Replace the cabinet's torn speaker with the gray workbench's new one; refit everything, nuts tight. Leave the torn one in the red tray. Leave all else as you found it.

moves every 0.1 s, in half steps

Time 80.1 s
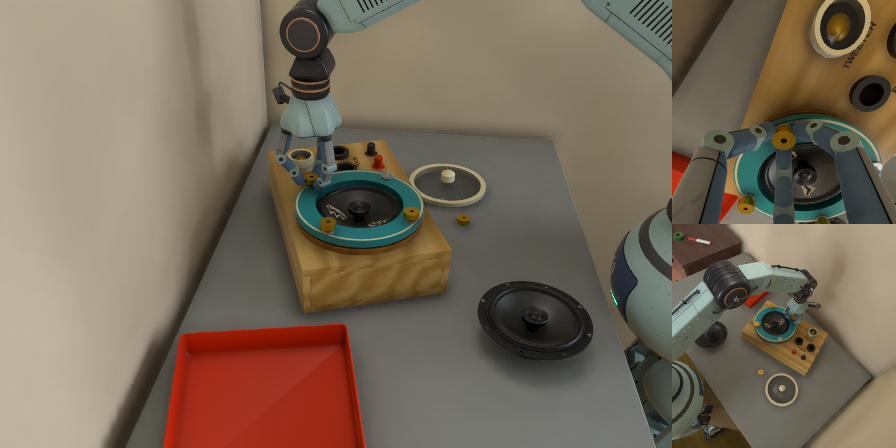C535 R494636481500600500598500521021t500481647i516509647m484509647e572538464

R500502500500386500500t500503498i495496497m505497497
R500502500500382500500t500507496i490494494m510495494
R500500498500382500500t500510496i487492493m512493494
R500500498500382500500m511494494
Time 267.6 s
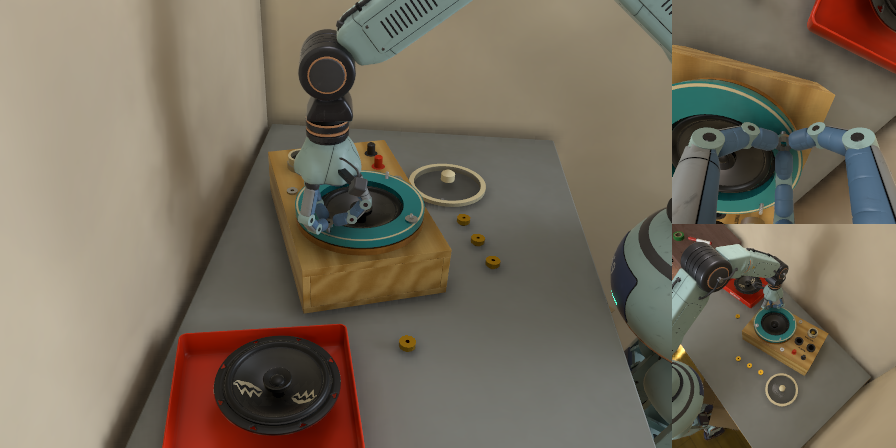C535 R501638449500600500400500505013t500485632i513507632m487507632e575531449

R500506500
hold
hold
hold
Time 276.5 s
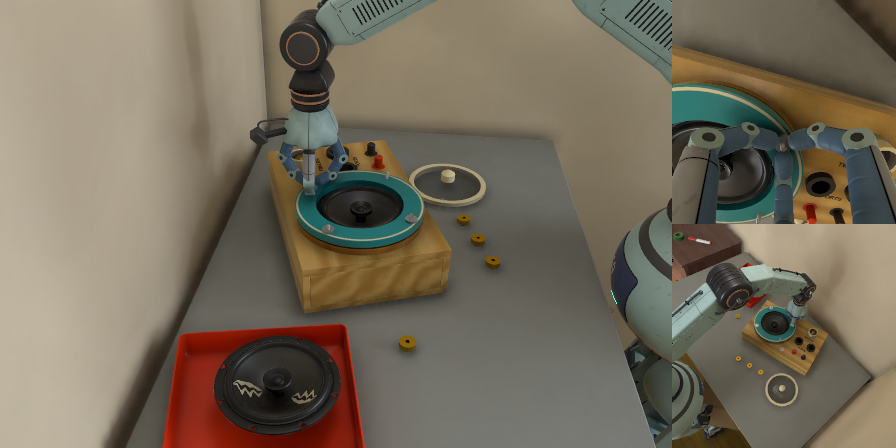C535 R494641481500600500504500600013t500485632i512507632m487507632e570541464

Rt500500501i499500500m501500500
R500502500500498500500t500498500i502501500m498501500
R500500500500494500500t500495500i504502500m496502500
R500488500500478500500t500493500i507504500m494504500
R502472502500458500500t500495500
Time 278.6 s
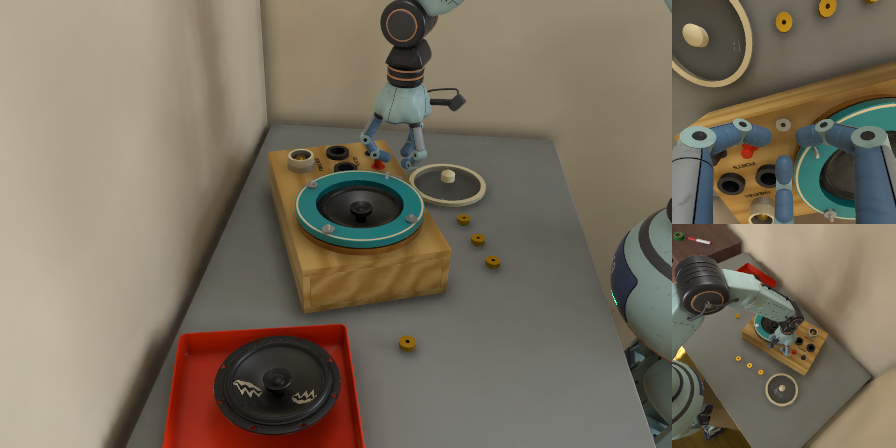C535 R532638497499600500446500416028t500477632i519511633m481511633e592519470

hold
R500500498500500500500
hold
R500502500t500501500
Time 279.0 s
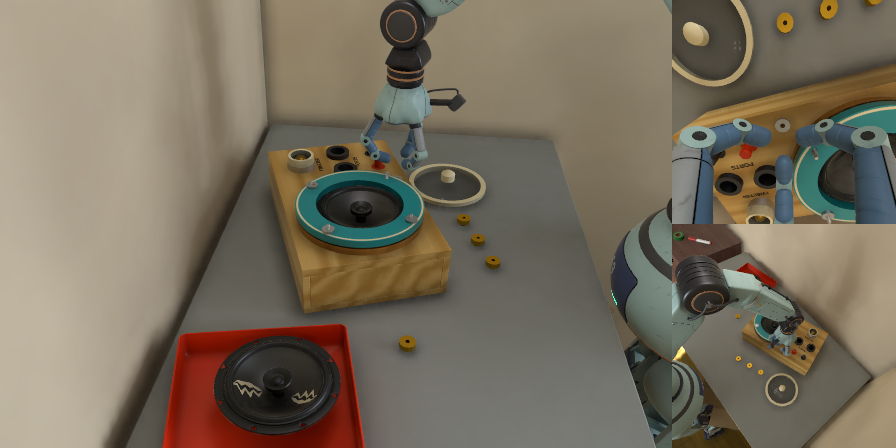C535 R532638497500600500446500416028t500477632i519511633m481511633e592519470

R498512502
R498524502
R500534502
R500538502
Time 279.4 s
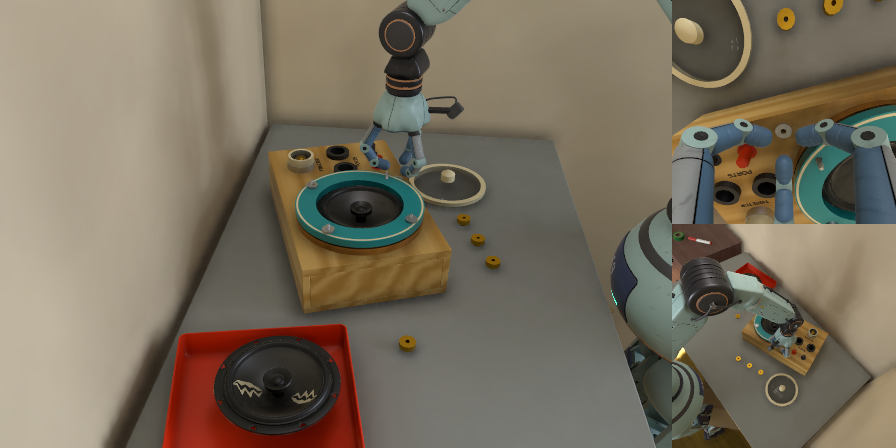C535 R532643498500600500446500416028t500478632i519511633m481511633e590522471

R500530500
R500518500
R500510500
R500508500
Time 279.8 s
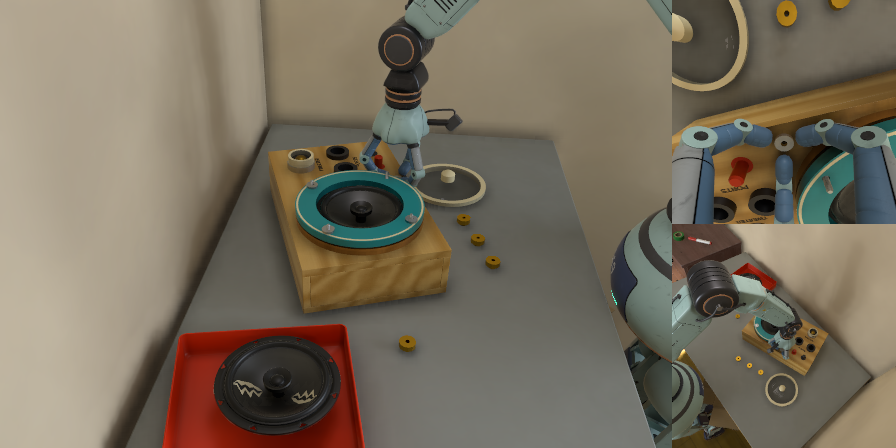C535 R532648498500600500446500416028t500478632i519511633m481511633e587524472

hold
hold
Rt500505500i496498500m504498500
hold
Ri496498500m504498500
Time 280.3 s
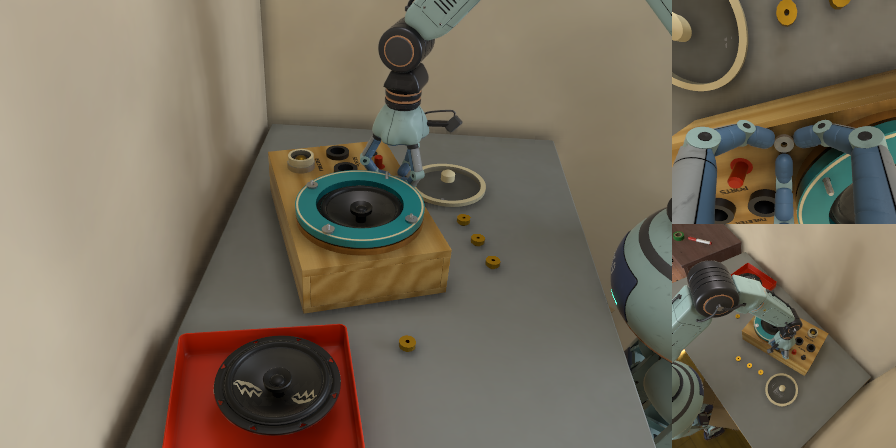C535 R532648498500600500446500416021t500482632i516509632m484510632e587524472

Rt500503500i496498500m504498500
Rt500503500i496498500m504498500
Rt500503500i496498500m504498500
Rt500499500i499500500m500499500
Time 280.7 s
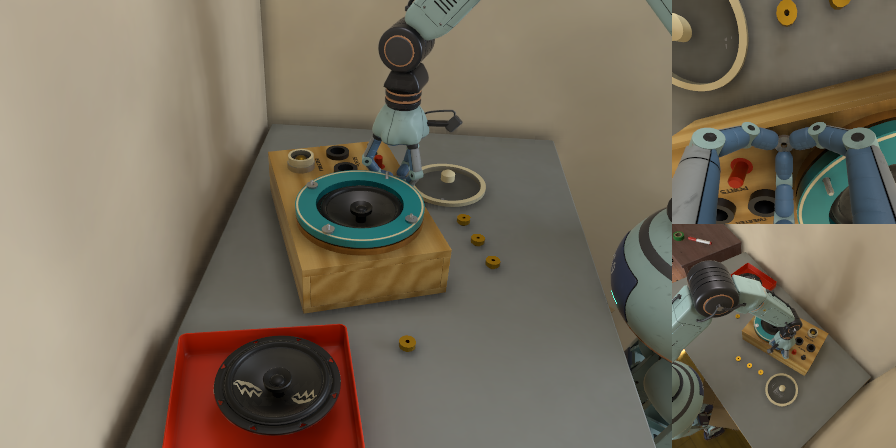C535 R532648498500600500446500416014t500485633i513507633m487508633e587524472

Rt500501499i497499498m503498498
Rt500502498i496498497m504498497
hold
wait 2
R500488500
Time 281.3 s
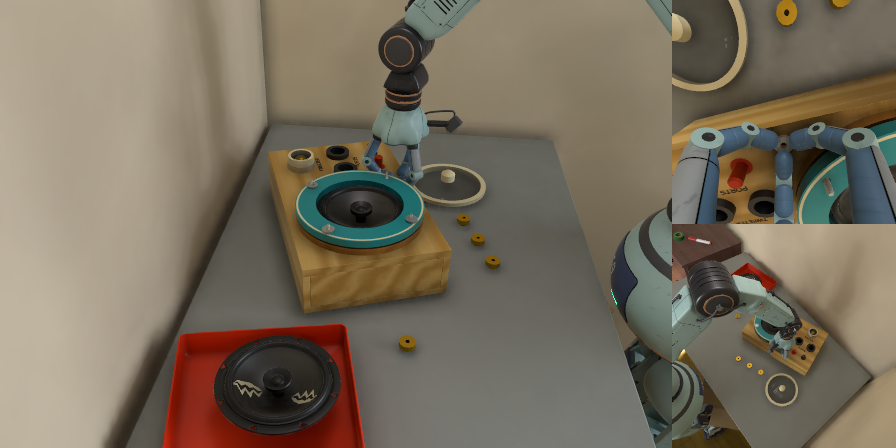C535 R532648498500600500446500416014t500485632i513507632m487507632e587524472

R500476500
R500466500
R500462500t500503498i496497497m504497497
R496452496i495497497m505497497
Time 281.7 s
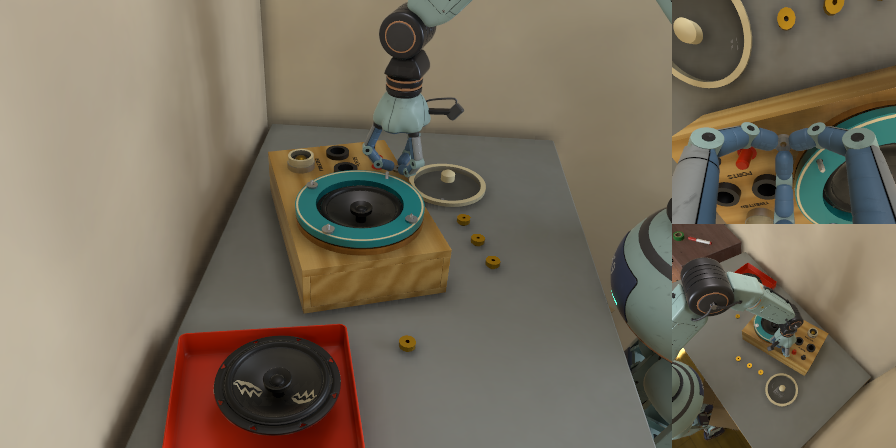C535 R532641498500600500446500416014t500485632i512507632m487507632e591521471

R492448488
R483460472
R477476461
R477488463
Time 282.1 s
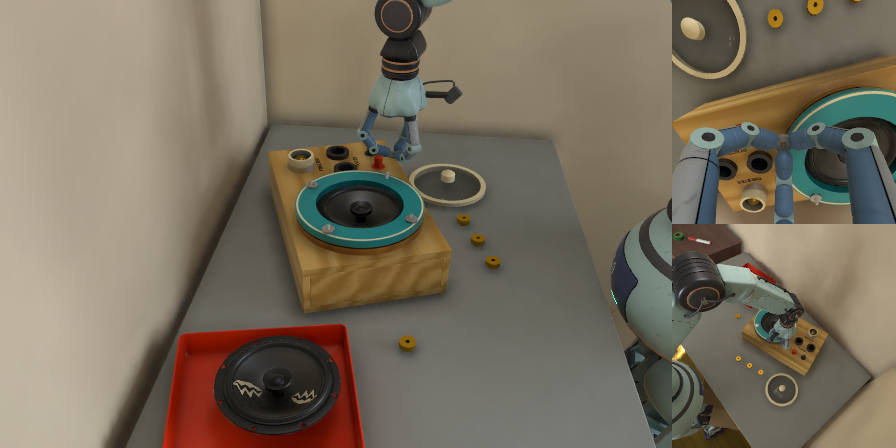C535 R529632492500600500446500416013t500485632i512507632m487507632e593518467

R483496472
R492500486
R498500496
hold
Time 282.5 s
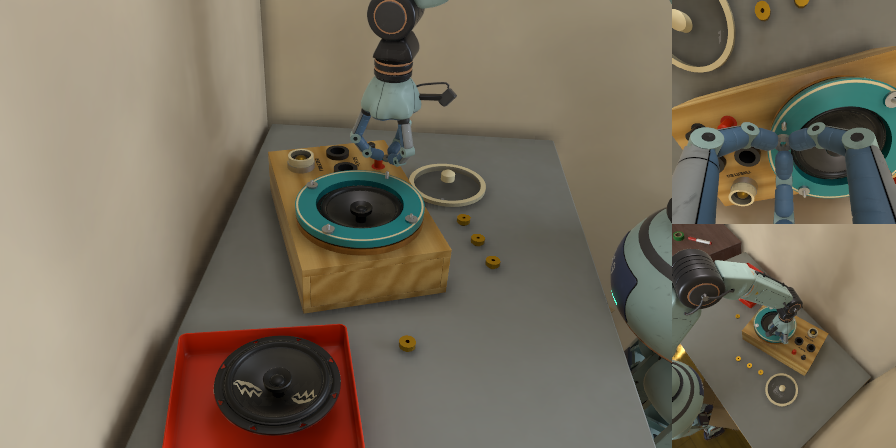C535 R527632488500600500446500416013t500485632i512507632m487507632e592518465

hold
R500512500
R500522500
R500524498
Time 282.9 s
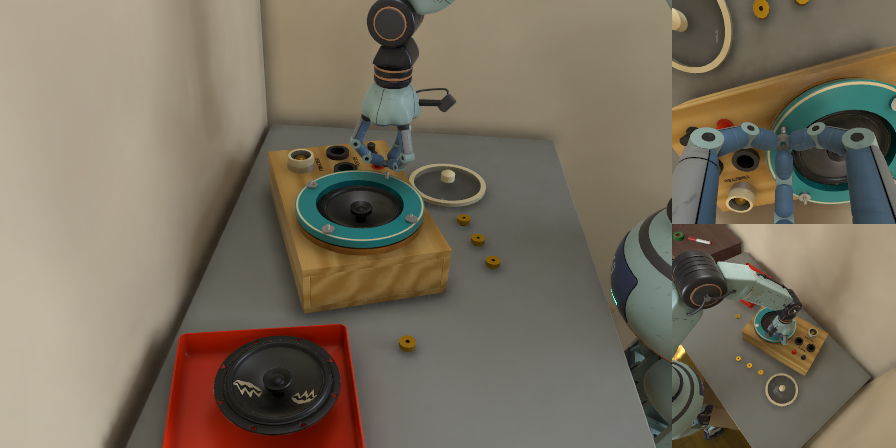C535 R526635488500600500446500416013t500485632i512507632m487507632e591519466

R500522498
R500516500
R500508500
R500506500
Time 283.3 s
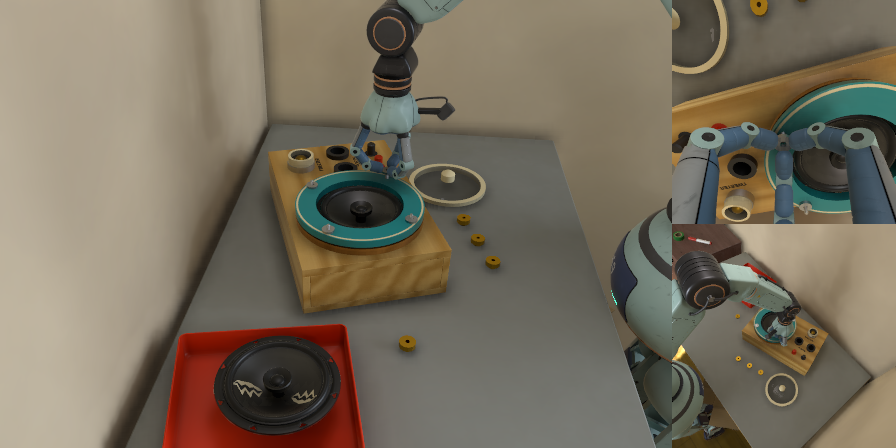C535 R526638488500600500446500416013t500485632i512507632m487507632e589520466

hold
R500502500
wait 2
R500506500
R500510500
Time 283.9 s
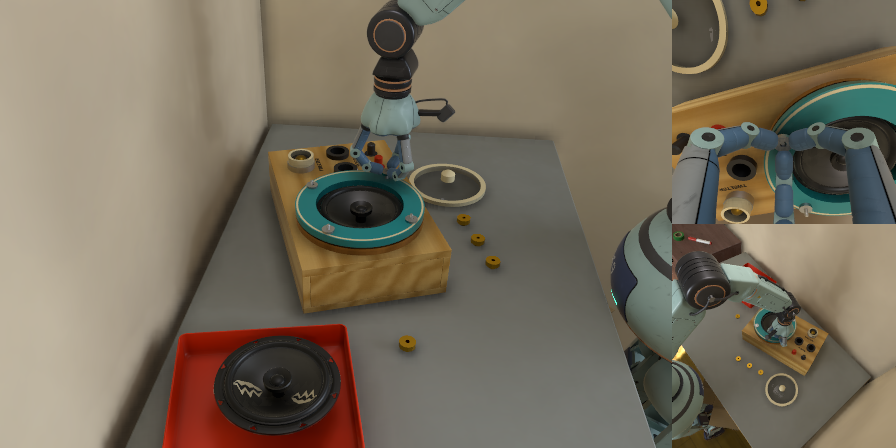C535 R527639488500600500446500416013t500485632i512507632m487507632e589521466

R500512500
R500510500
R500506500
hold
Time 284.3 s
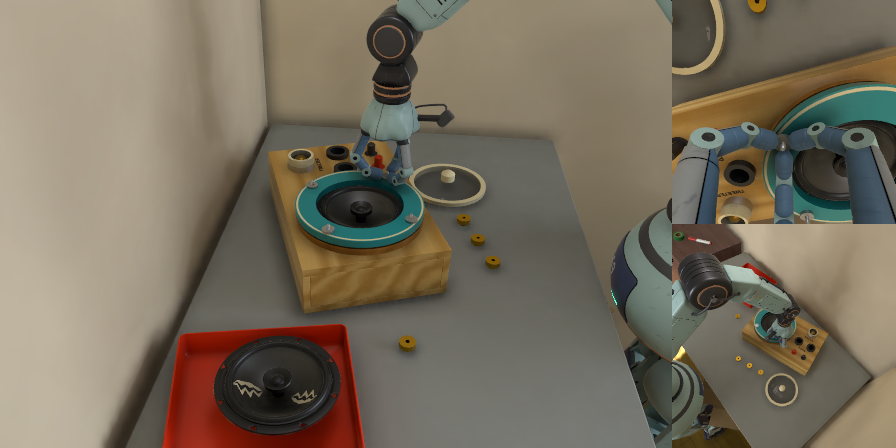C535 R526641488500600500446500416013t500485632i512507632m487507632e588521467

hold
Rt500502499i498498498m502498498
Rt500501500i499500500m501500500
R500502500500502500500t500498500i502501500m498501500
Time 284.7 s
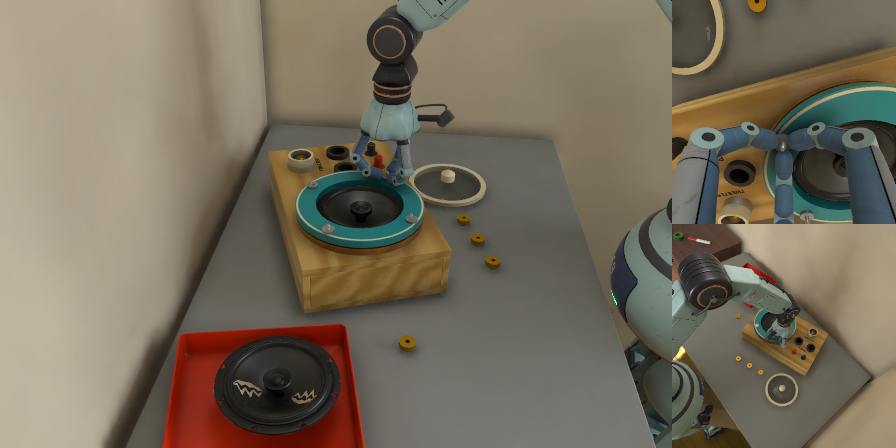C535 R526641488500600500446500416014t500485632i512507632m487507632e588521467

R500500500t500495500i504502500m496502500
R500490500500500500500
R500480500500498500500i504502500m497502500
R500468500i502502501m498501501
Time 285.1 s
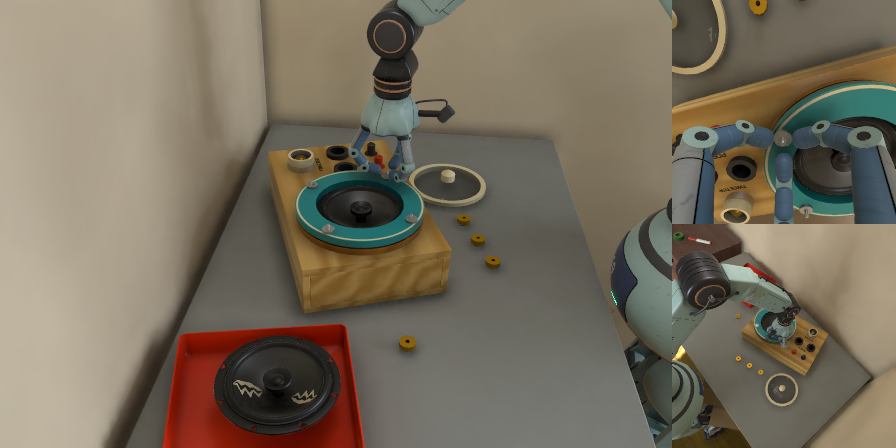C535 R527638488500600500446500416023t500480632i517509632m484509632e589521466

R500462500
R500466500t500500501i501501501m499501501
R500478500
R500488500
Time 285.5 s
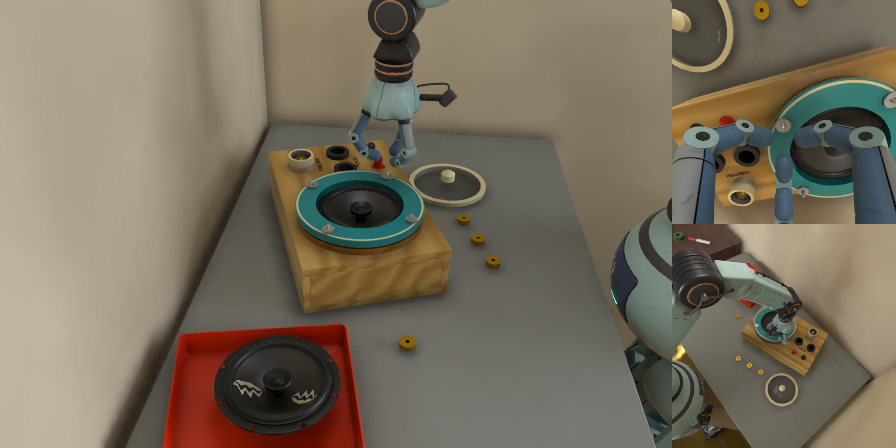C535 R527631488500600500446500416025t500480633i518510633m483510633e592518465

hold
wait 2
Rt500497502i502501502m497501502
Rt500484511i513508511m486508511
Rt500465516i533519516m467519516
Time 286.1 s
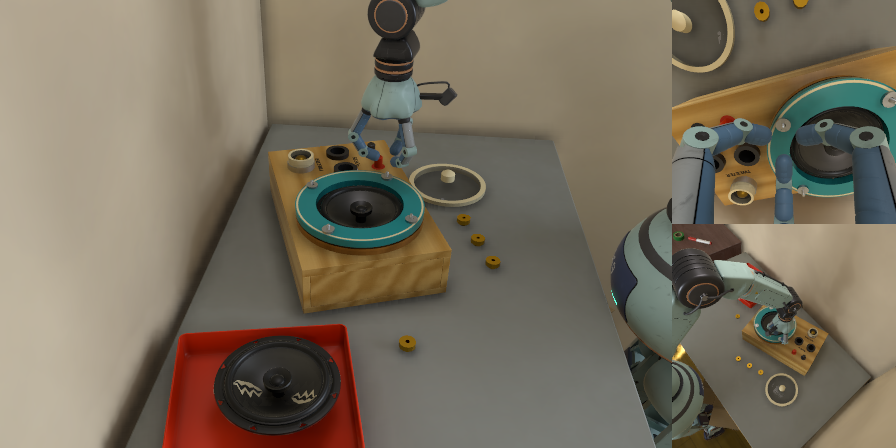C535 R527631488500600500446500416034t500474637i521512637m478512637e592518465

Rt500454512i545526511m455526511
Rt500461503i539523502m461522502
Rt500472497i523513497m477513497
Rt500486497
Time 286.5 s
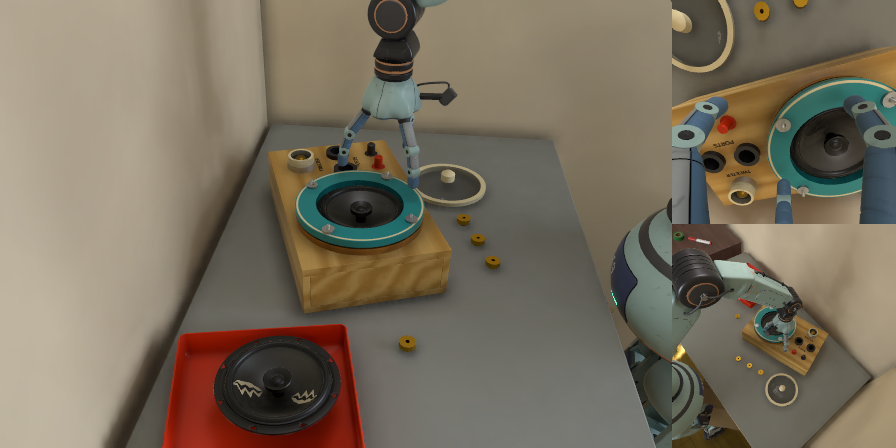C535 R527631488500600500446500416139t500424648i568539648m432539647e592518465

hold
hold
R514494504500494500500t500512500i490494500m511494500
R534486509500486500500t500514500
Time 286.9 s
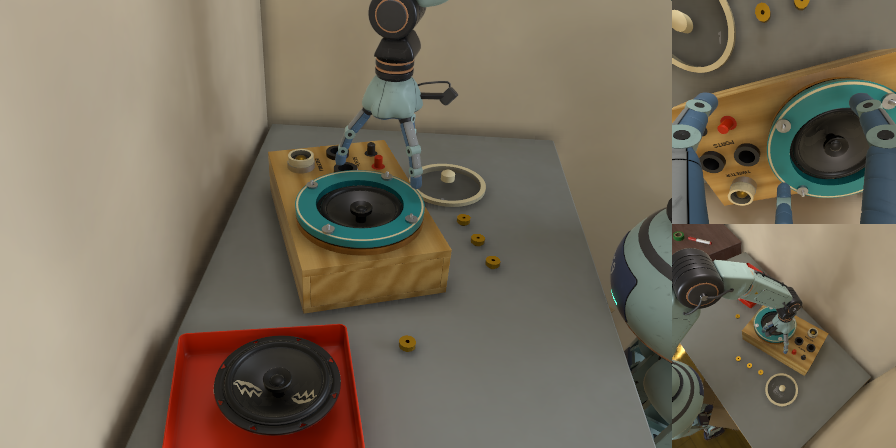C535 R528631488500600500448500415141t500421647i568539647m432539647e593517465

R564482514500476500500t500511500i491495500m510495500
R591486520500468500500t500507500i491495500m509495500
R607494523500462500500t500505500i491495500m510494500
R611504523500460498500t500505500i491495500m509494500
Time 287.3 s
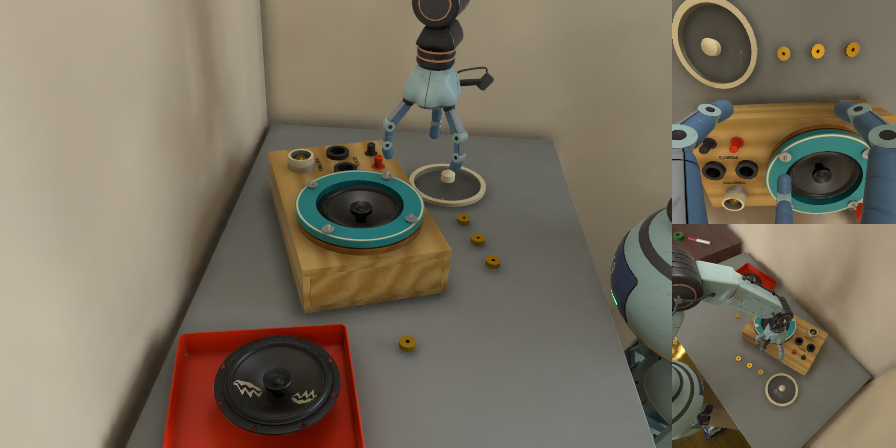C535 R546628492499600500469500405111t500435647i555532647m446531647e606509465

R596520518500464498500t500506500i491495500m509495500
R572540514500468498500t500507500i491494500m510495500
R544570509502468498500t500508500i491494500m510495500
R522594505502464500500t500508500i490494500m510494500
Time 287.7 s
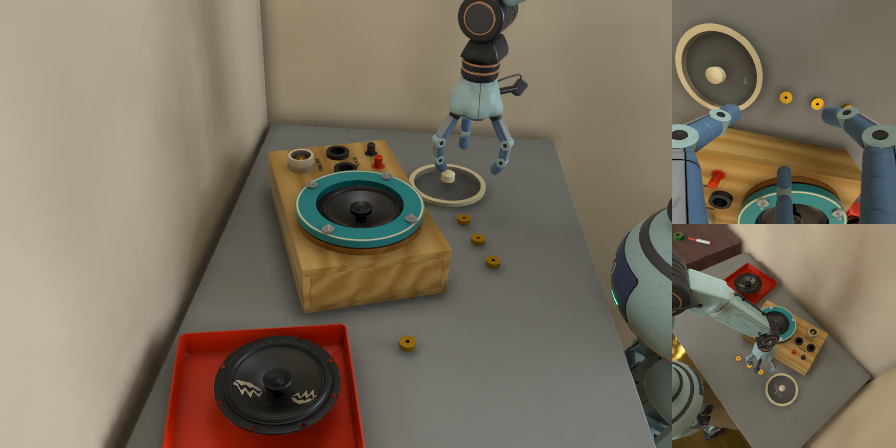C535 R563638495500600500495500400088t500443647i544525647m458525647e609508467

R508598502500464500500t500508500i490494500m510494500
R504596500500466500500t500508500i489494500m510494500
R502572500500476500500t500510500i489494500m511493500
R502546500500484500500t500512500i489494500m511493500
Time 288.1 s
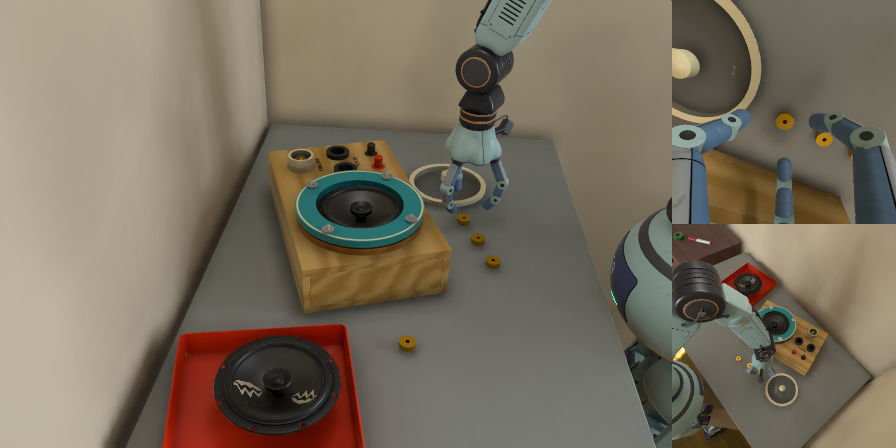C535 R564657496500600499519499402062t500454647i532518647m469518647e597518475

R500520500t500512500i490494500m507496500
R500506500t500513499i494497499m506497499
Rt500513499i496498499
Rt500503499i495497498m505497498
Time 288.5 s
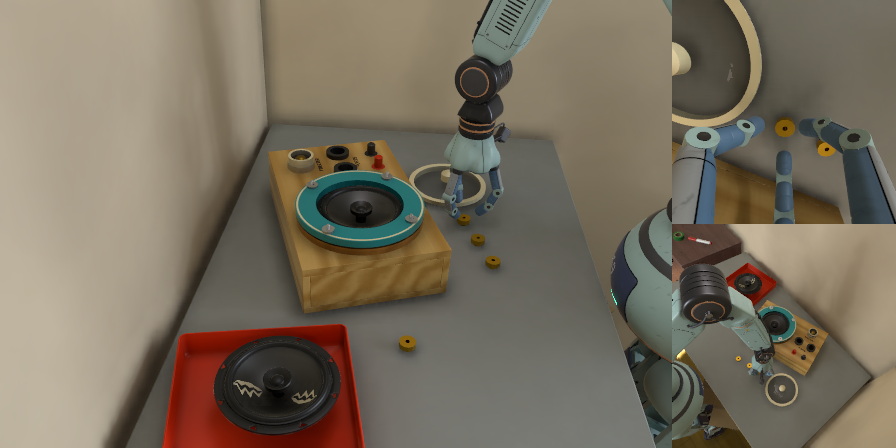C535 R564660496500600500523500403038t500470646i522513646m478513647e595519476

Rt500503499i491495497m509495497
R500502500t500501500i499500500m501500500
R500514498t500505499i498499499m502499499
R500524498t500503501i504502502m496502502
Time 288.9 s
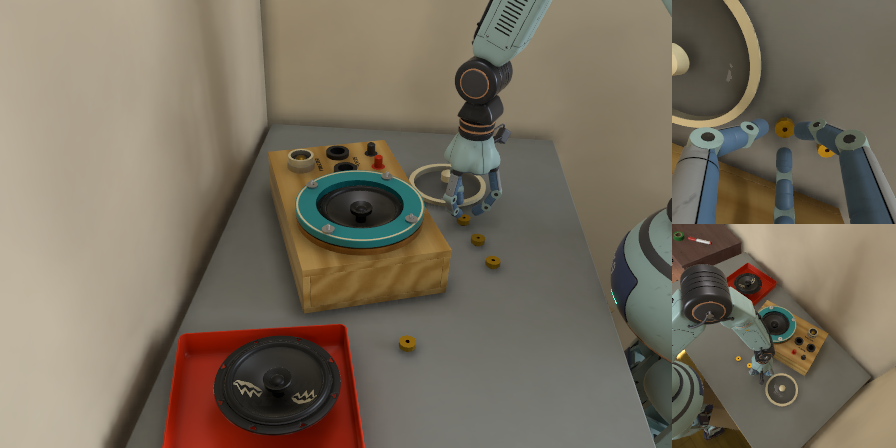C535 R564661496500600500522500403029t500474646i518510645m482511645e594520476

R500528500t500501500i499500500m500499500
R500526500t500500501i503502501m497502501
R500514500
hold
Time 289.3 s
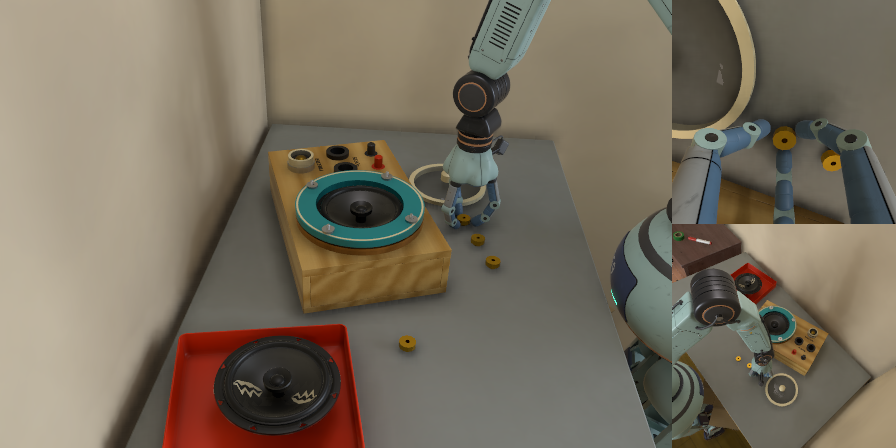C535 R564666496500600499522499403032t500475646i520512646m480512646e591524478

hold
Rt500505500i497498501m503498501
R500502500502498500500
Rt500505500i496498500m504497500
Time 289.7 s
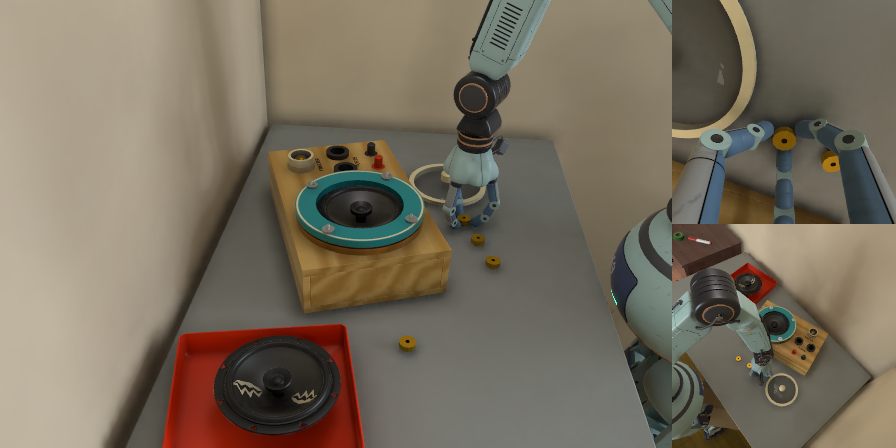C535 R564666496500600500523500403027t500479647i519511647m481511647e591524478

Rt500505500i495497500m505497500
R500500500500498500500t500505500i495497500m505497500
Rt500503500i498499500m505497500
Rt500503498i496497497m504497497
